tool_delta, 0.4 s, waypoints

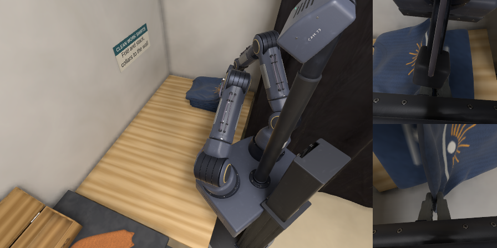R 281 814 1159, -4 83 55, -89 -28 36, 7. L 232 815 1038, 7 69 72, 89 28 -36, 7. Base. Camera 980, -3 74 67, 100 5 0

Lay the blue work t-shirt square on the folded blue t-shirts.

R510468517507500496499 L486531514494501495498 B500500500
